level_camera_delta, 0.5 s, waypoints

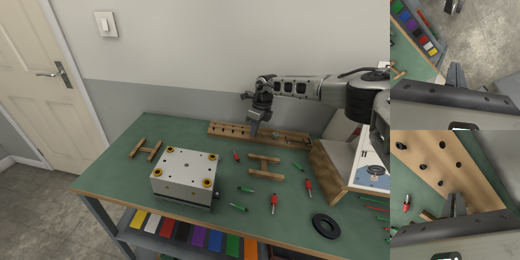R 248 407 535, 0 100 0, 69 0 73, 7. L -347 221 96, 0 100 0, -85 0 -53, 0. Base. Head -21 36. Camera 444, 0 59 80, 100 0 0

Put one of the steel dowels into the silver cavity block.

R498481499500499500493 L500500500500500500505 B500500500
